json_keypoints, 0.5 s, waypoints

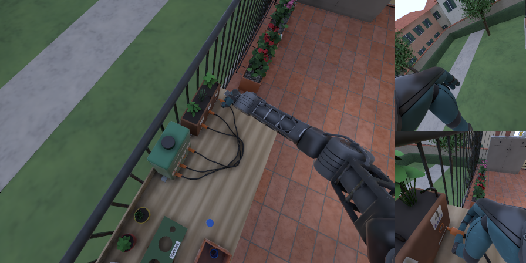R 663 -310 43, 26 45 -86, 69 -70 -16, 1, tips 19 34 107, 18 55 110, 7 45 63, -10 43 56. L 536 342 717, 0 0 -100, -100 0 0, 96, tips 15 12 123, 21 -106 124, 4 -106 125, -13 -107 122. Base. Head -19 66. Camera 216 -19 850, 39 -13 -91, -32 -95 0
{"right": {"points": [632.1, -363.6, 146.0, 655.3, -302.1, 45.1, 670.1, -317.1, 41.6], "thumb": [19.1, 33.6, 107.4], "index": [18.4, 55.0, 109.7], "middle": [6.6, 45.0, 62.9], "ring": [-10.2, 43.2, 55.8]}, "left": {"points": [536.2, 341.9, 836.9, 478.5, 341.9, 716.8, 594.5, 342.0, 717.1], "thumb": [15.0, 12.0, 123.1], "index": [21.1, -105.6, 124.2], "middle": [4.0, -106.2, 125.3], "ring": [-12.6, -106.9, 121.6]}, "base": [0.0, 0.0, 0.000], "head": [-0.331, 1.149]}

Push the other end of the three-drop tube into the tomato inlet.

{"right": {"points": [643.6, -356.4, 142.6, 664.6, -294.4, 41.5, 678.8, -308.1, 38.1], "thumb": [21.3, 58.5, 89.0], "index": [25.6, 27.9, 85.7], "middle": [6.6, 45.1, 62.9], "ring": [-10.1, 43.2, 55.7]}, "left": {"points": [536.3, 341.6, 837.0, 478.5, 341.6, 716.9, 594.5, 341.7, 717.1]}, "head": [-0.329, 1.149]}
